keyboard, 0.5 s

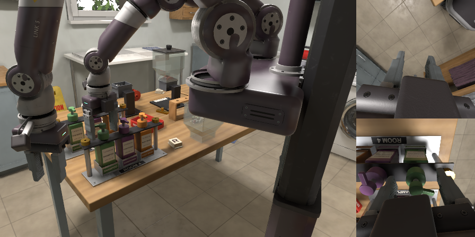R -227 369 724, 0 100 0, -61 0 -79, 75. L -278 356 475, -1 100 0, 100 1 -6, 41. Base. Camera 521, 1 40 92, 100 -3 0

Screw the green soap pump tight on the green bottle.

R> f4 q34 x40
